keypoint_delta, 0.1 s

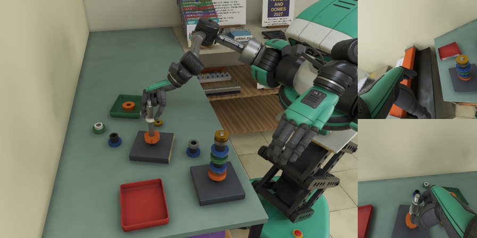R -98 539 752, -19 88 -44, -92 0 40, 14, tips 15 27 124, 15 66 125, 6 45 63, -10 42 57, -22 41 52. L 248 410 465, 0 100 0, 80 0 60, 96, tips 15 12 123, 21 -106 124, 4 -106 125, -13 -107 122, -28 -104 102. Base. Camera 691, 0 59 80, 100 1 0

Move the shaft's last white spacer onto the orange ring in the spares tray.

R499447500489501505514501494t501514496i502485496r500500500l500501499 L500500500 B500500500
